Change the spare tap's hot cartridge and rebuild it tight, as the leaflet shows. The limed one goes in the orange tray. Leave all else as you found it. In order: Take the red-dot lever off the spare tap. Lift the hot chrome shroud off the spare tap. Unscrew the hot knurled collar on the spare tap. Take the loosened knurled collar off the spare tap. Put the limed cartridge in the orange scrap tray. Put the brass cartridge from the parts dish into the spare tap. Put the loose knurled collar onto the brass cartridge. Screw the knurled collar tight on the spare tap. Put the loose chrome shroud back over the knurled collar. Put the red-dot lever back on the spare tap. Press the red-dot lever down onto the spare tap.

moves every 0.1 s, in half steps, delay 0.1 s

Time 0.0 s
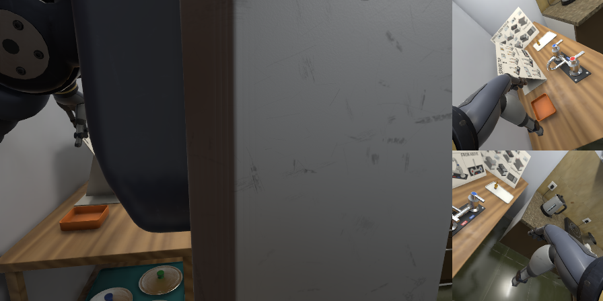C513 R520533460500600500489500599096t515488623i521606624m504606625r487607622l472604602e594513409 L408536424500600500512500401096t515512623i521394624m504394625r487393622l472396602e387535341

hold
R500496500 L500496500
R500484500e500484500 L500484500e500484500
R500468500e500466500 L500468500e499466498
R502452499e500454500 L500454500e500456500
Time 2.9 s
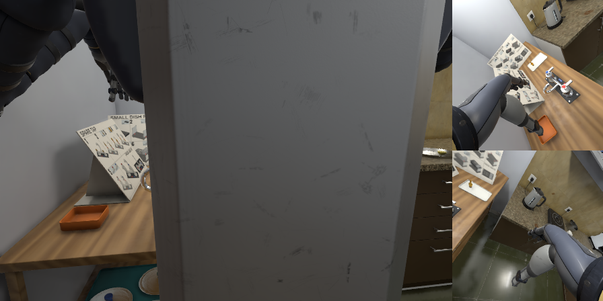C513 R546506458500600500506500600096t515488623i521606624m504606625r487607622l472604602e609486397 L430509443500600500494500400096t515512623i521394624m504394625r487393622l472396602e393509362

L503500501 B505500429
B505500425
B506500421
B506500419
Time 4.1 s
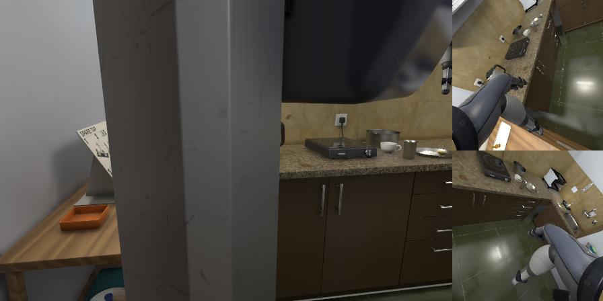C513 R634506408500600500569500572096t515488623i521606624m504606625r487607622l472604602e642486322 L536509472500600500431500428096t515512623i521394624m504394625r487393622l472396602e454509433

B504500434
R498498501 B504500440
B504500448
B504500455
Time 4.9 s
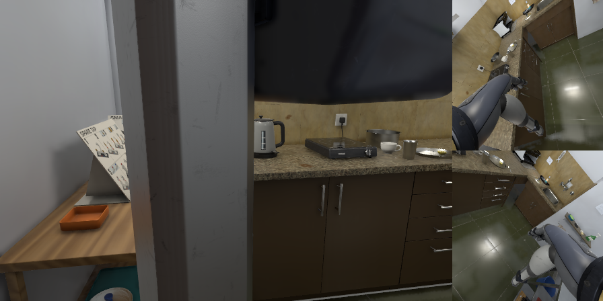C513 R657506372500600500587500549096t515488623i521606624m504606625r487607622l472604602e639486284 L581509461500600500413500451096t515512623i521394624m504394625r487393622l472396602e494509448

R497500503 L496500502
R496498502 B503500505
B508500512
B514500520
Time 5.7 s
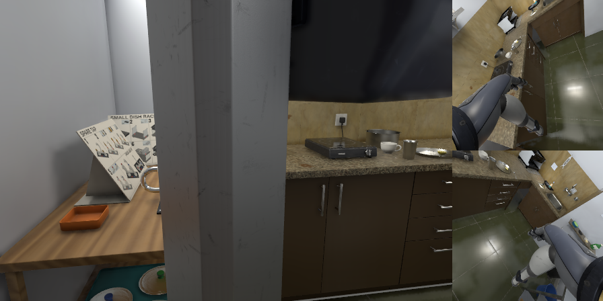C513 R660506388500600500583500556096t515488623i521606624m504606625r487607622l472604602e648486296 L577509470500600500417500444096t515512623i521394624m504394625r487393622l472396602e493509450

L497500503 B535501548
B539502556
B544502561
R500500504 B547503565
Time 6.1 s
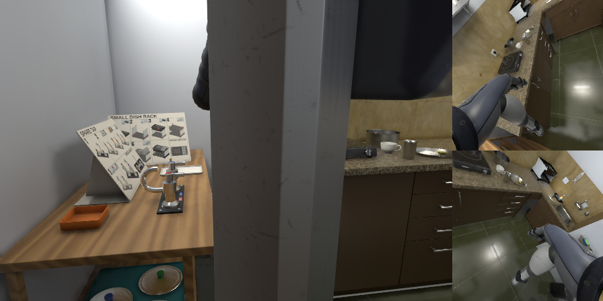C513 R662506417500600500574500568096t515488623i521606624m504606625r487607622l472604602e663486323 L567509486500600500427500432096t515512623i521394624m504394625r487393622l472396602e488508454

B550503569
L499502503 B553504574
R496500502 B556504576
B557504579
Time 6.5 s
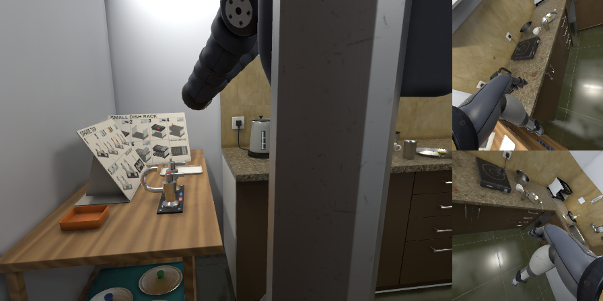C513 R657506458500600500558500582096t515488623i521606624m504606625r487607622l472604602e677486365 L549509505500600500443500418096t515512623i521394624m504394625r487393622l472396602e479508457

B559504581
B561505584
B562505586
L496500502 B562505586
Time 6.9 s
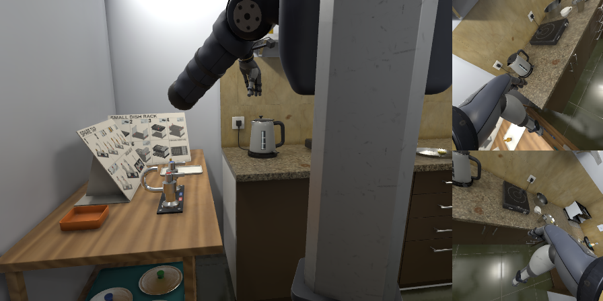C513 R640506503500600500536500593096t515488623i521606624m504606625r487607622l472604602e683486417 L525509523500600500464500407096t515512623i521394624m504394625r487393622l472396602e468509458

B562505586
B562505586
B561505585
B561505583
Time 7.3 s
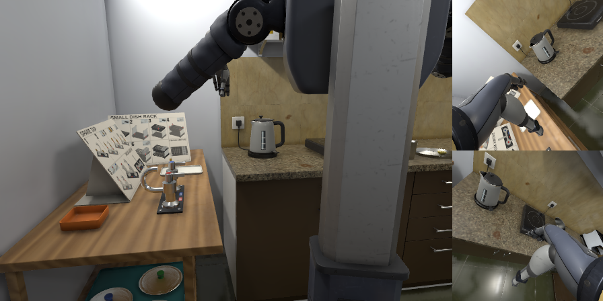C513 R611506544500600500511500599096t515488623i521606624m504606625r487607622l472604602e674486472 L494509534500600500489500401096t515512623i521394624m504394625r487393622l472396602e456508457

B559505581
B557505579
B555505576
B553504571
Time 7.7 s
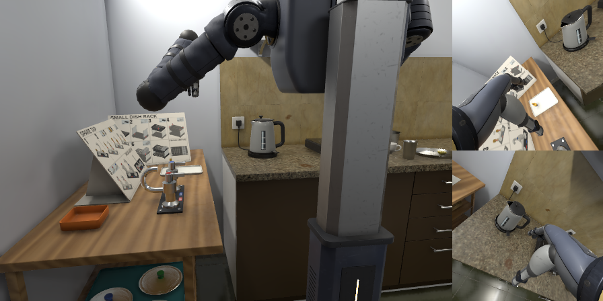C513 R575506575500600500487500599096t515488623i521606624m504606625r487607622l472604602e654486520 L464509537500600500514500401096t515512623i521394624m504394625r487393622l472396602e446508453

B550504567
B547504564
B544504560
B540503553
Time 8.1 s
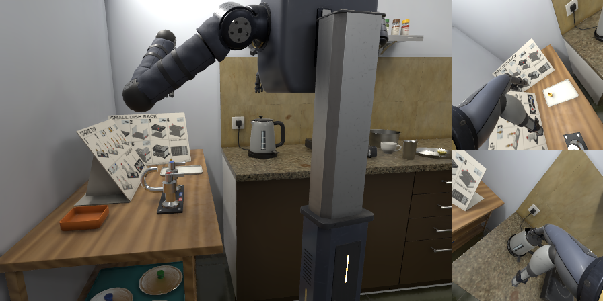C513 R540506593500600500467500594096t515488623i521606624m504606625r487607622l472604602e627486557 L439509533500600500534500406096t515512623i521394624m504394625r487393622l472396602e438508447

R501498497 L501500497 B536503546
B532502540
L504498498 B527502534
B522502527
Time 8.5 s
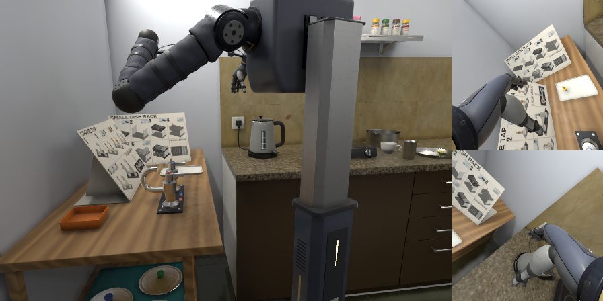C513 R513506602500600500453500588096t515488623i521606624m504606625r487607622l472604602e603486580 L422509528500600500547500412096t515512623i521394624m504394625r487393622l472396602e433509442

R505498498 B518501521
B513501515
L503498501 B508501510
hold
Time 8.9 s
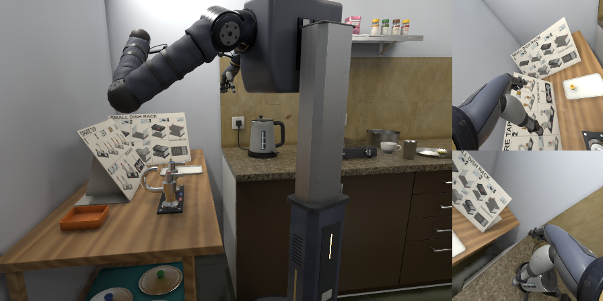C513 R501506605500600500448500585096t515488623i521606624m504606625r487607622l472604602e590486590 L414509525500600500552500415096t515512623i521394624m504394625r487393622l472396602e431509440

R504498498 L504498498
hold
hold
hold
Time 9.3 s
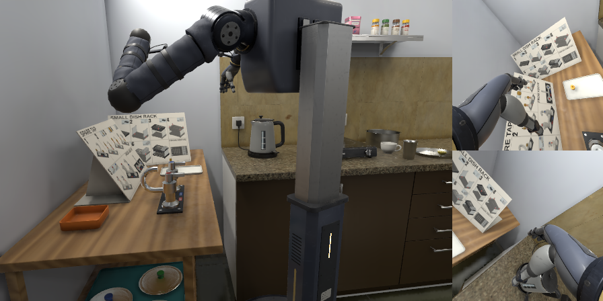C513 R501506605500600500448500585096t515488623i521606624m504606625r487607622l472604602e590486591 L415509526500600500552500415096t515512623i521394624m504394625r487393622l472396602e430509441

hold
hold
hold
hold
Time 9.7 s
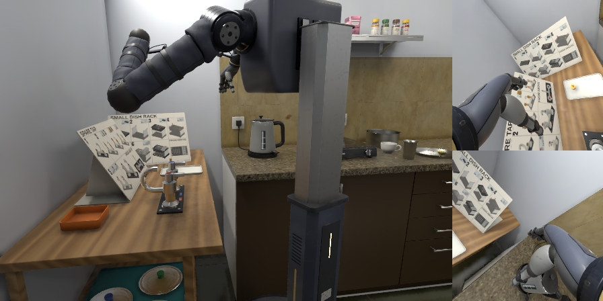C513 R500506605500600500447500585096t515488623i521606624m504606625r487607622l472604602e589486591 L414509525500600500553500415096t515512623i521394624m504394625r487393622l472396602e431509440

B500500500
B500500503
B500500509
B501500518
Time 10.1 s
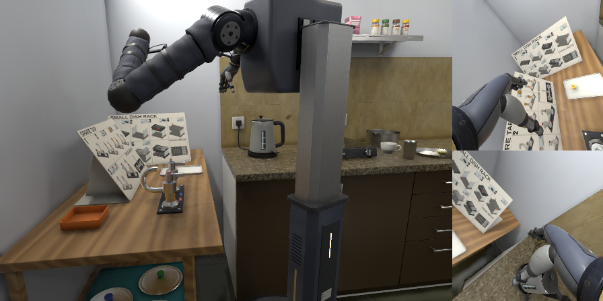C513 R500506605500600500447500585096t515488623i521606624m504606625r487607622l472604602e589486591 L414509524500600500553500415096t515512623i521394624m504394625r487393622l472396602e431509440

B501500526
R497500497 L498500496 B501500533
B502500540
B502500547
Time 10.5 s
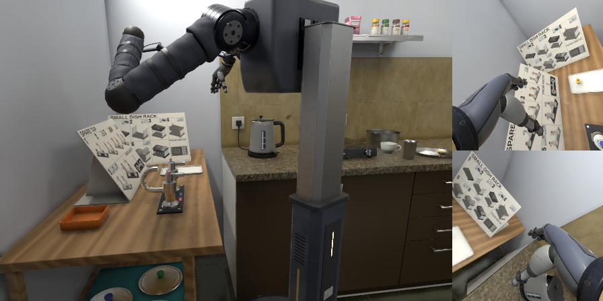C513 R488506600500600500440500580096t515488623i521606624m504606625r487607622l472604602e580486593 L409509513500600500560500420096t515512623i521394624m504394625r487393622l472396602e433508431

B502500552
L499500498 B502500558
R499498498 B502500565
B502500570
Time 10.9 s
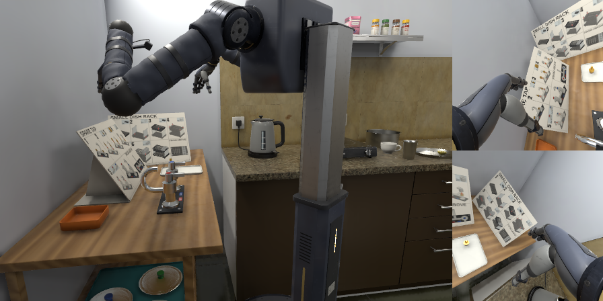C513 R467506588500600500428500569096t515488623i521606624m504606625r487607622l472604602e559486596 L403509489500600500572500431096t515512623i521394624m504394625r487393622l472396602e439508414

B502500574
B502500577
B503500580
B503501583
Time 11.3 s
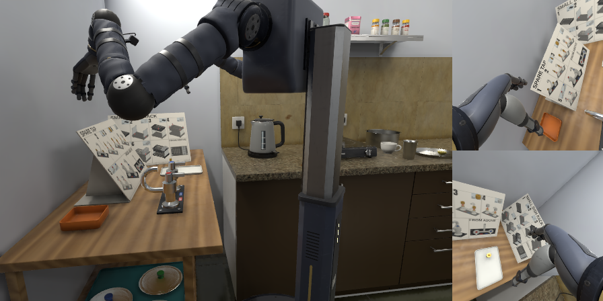C513 R441506566500600500414500552096t515488623i521606624m504606625r487607622l472604602e531486595 L401509456500600500586500448096t515512623i521394624m504394625r487393622l472396602e453508391

R499500498 L501500497 B503501584
R499500498 L501500497 B502501585
B502501586
B502501586
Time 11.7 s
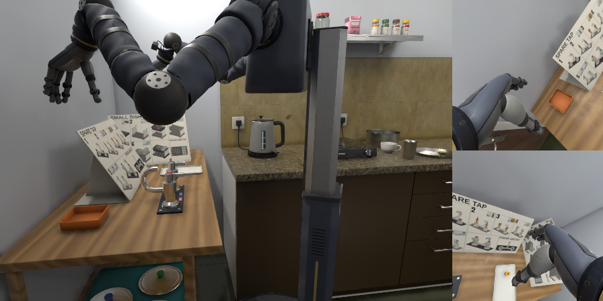C513 R419506536500600500404500529096t515488623i521606624m504606625r487607622l472604602e499486586 L408509419500600500596500471096t515512623i521394624m504394625r487393622l472396602e474508369

B503501584
B503501582
B502501579
R501500502 B502501576
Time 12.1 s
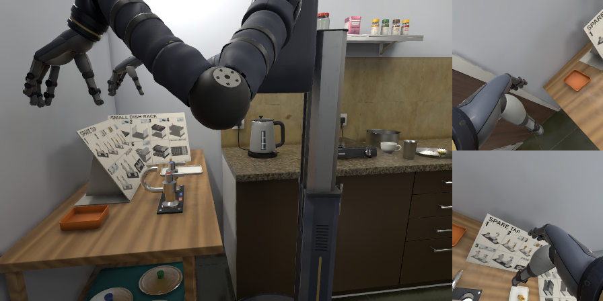C513 R405506501500600500400500504096t515488623i521606624m504606625r487607622l472604602e470486569 L424509385500600500600500496096t515512623i521394624m504394625r487393622l472396602e500508353

B502501572
B502501568
B502501563
L499500503 B501501558
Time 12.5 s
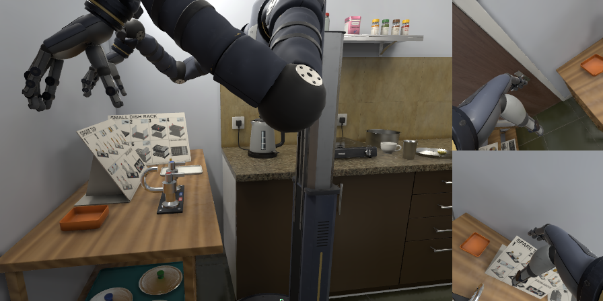C513 R401506470500600500401500483096t515488623i521606624m504606625r487607622l472604602e449486549 L443509360500600500599500517096t515512623i521394624m504394625r487393622l472396602e525508344

R499500503 B501501551
L499498503 B501501544
B501501538
B500501530
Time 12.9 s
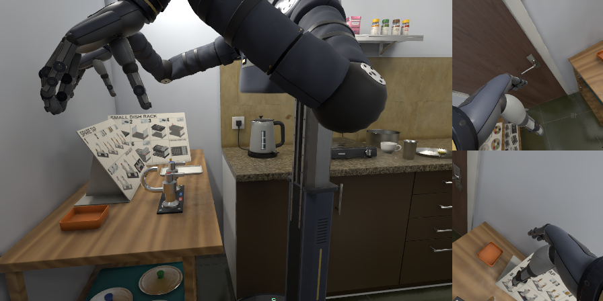C513 R402506448500600500405500469096t515488623i521606624m504606625r487607622l472604602e437486533 L459509346500600500595500531096t515512623i521394624m504394625r487393622l472396602e544509342

R500500504 L499500503 B500501523
B500501516
R500500504 L497500503
hold
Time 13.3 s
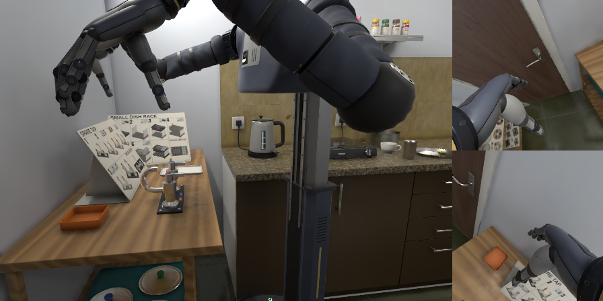C513 R403506439500600500407500463096t515488623i521606624m504606625r487607622l472604602e433486525 L467509341500600500593500537096t515512623i521394624m504394625r487393622l472396602e552509342

hold
hold
hold
hold
B500500500
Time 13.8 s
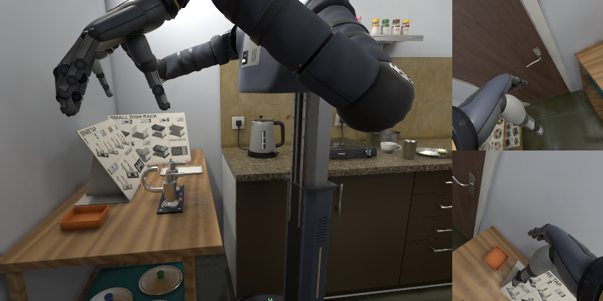C513 R403506440500600500407500463096t515488623i521606624m504606625r487607622l472604602e433486525 L466509341500600500593500537096t515512623i521394624m504394625r487393622l472396602e553509342

Rr500497501
Ri501500500m501500500r500476499l501488505
Ri502500500m502500500r501442481l505457504
Ri502500500r502442455l507438480
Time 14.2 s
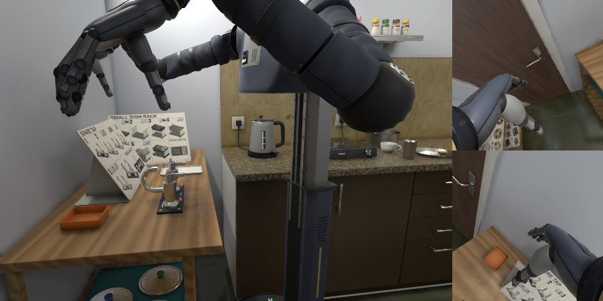C513 R403506440500600500407500463096t515488623i521606624m504606625r487598623l472601604e433486525 L466509341500600500593500537096t515512623i521394624m504394625r487393622l472396602e553509342

Rr503465451l505453456
Rl502481459
Rl500499478
Rr500500495l501500494
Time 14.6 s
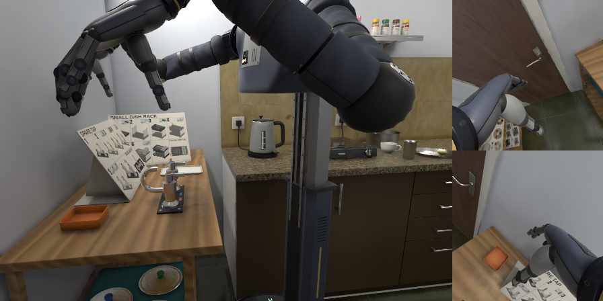C513 R403506440500600500407500463096t515488623i523606624m506606625r490539572l478538568e433486525 L466509341500600500593500537096t515512623i521394624m504394625r487393622l472396602e553509342

Rr500501496l501501497
R503502497499500498500l501500498
R508504492496498495500
R515510485489496490500l500500499
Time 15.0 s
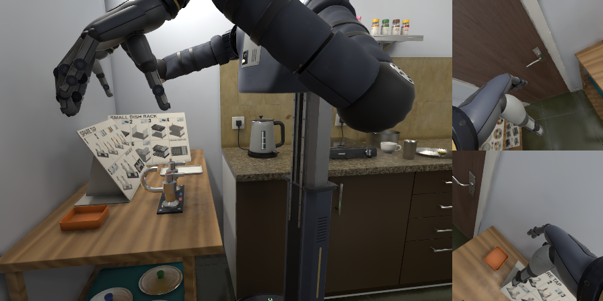C513 R403506440500600500407500463096t515488623i523606624m506606625r490540567l479539560e433486525 L466509341500600500593500537096t515512623i521394624m504394625r487393622l472396602e553509342

R523514477485494485500e503510507
R531516471479492481500e504510509
R539514465473492475500e507514510
R548512459468492468500e509520509
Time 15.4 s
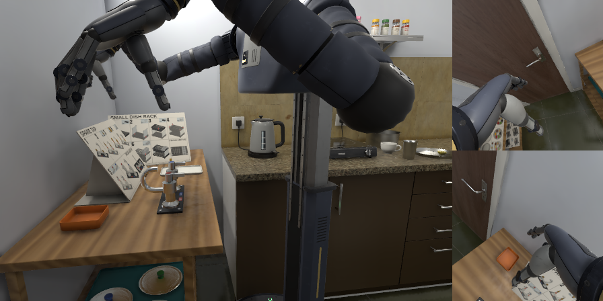C513 R408509435511599490409506459096t515488623i523606624m506606625r490540566l479539559e434488526 L466509341500600500593500537096t515512623i521394624m504394625r487393622l472396602e553509342

R556506453462492464500e511524510
R561498451457494458500e512528512
R565486449454496450500e513528514
R564472452449498444500e515530515
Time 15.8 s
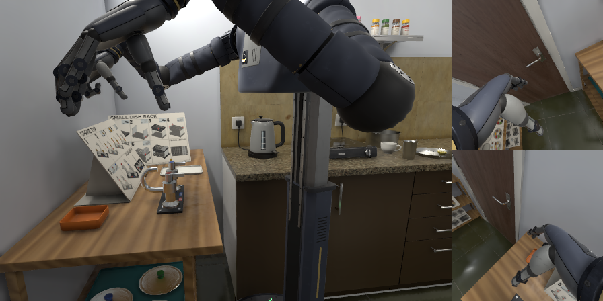C513 R421510424537587466414518451096t515488623i523606624m506606625r490540566l479539559e436493528 L466509341500600500593500537096t515512623i521394624m504394625r487393622l472396602e553509342

R559458456447502438500e519532518
R550442465443508431500e521534519
R534428474441512426500e522536521
R512416484440518419500e525536522
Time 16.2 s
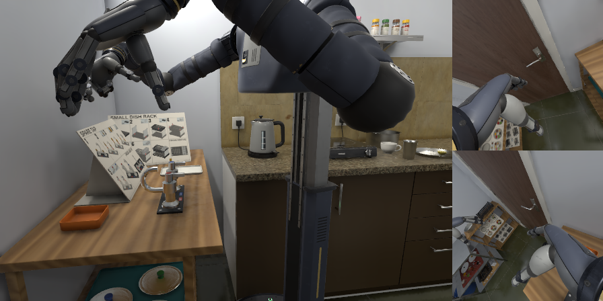C513 R435500414566545440425534443096t515488623i523606624m506606625r490540566l479539559e439500531 L466509341500600500593500537096t515512623i521394624m504394625r487393622l472396602e553508342

R488410497440522413500e528536523
R462410512442526408500e530536524
R442420528443528401500e530536524
R435430542444524389500e532536523
